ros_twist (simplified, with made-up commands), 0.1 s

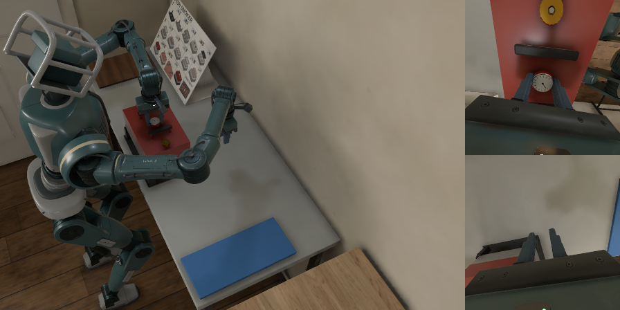R 520 -175 997, 0 0 -100, -1 -100 0, 28. L 328 15 986, 0 0 -100, -99 13 0, 38. Base. Camera -24 -1195 2319, 31 55 -78, 89 -46 3

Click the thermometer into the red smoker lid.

right_twist: {linear: {x: 0.000, y: 0.000, z: 0.000}, angular: {x: 0.00, y: 0.00, z: 0.00}}
right_gripper: {position: 0.028}
left_twist: {linear: {x: 0.000, y: 0.000, z: 0.037}, angular: {x: 0.00, y: 0.00, z: 0.00}}
left_gripper: {position: 0.028}
cmd_vel: {linear: {x: 0.000, y: 0.000}, angular: {z: 0.00}}
